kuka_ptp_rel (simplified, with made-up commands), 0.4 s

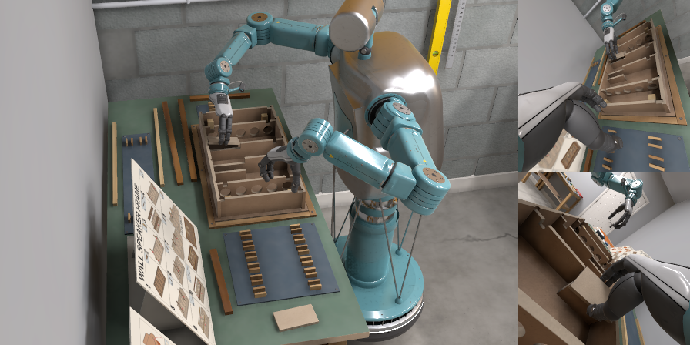R joints 102 42 -97 98 127 -36 -59, 527 -44 71, 16 32 -94, -3 95 31, 49, tips 16 15 124, 22 79 125, 4 79 125. L joints 124 88 -90 120 112 -73 -16, 420 330 173, 0 0 -100, -64 77 0, 66, tips 15 -7 125, 21 -87 126, 4 -87 125. Torso joints 217. Base. Camera 719 1594 1197, -15 -78 -61, -98 18 1

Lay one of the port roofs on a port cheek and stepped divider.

R: PTP_REL {A1 -0.02, A2 -0.19, A3 -1.05, A4 0.42, A5 1.98, A6 2.44, A7 -2.49}
R: GRIP(34.9)
L: PTP_REL {A1 0.06, A2 0.07, A3 0.06, A4 0.03, A5 0.05, A6 -0.07, A7 0.00}
L: GRIP(65.8)
